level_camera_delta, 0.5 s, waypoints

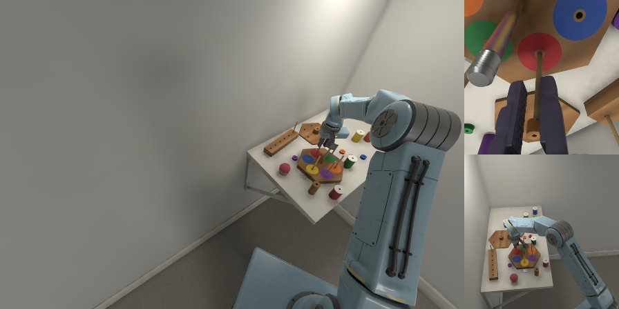R 392 567 545, 0 100 1, -100 0 2, 14. Base. Camera 655, 0 76 65, 100 0 0

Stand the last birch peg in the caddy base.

R479461556501461498505 B500500500
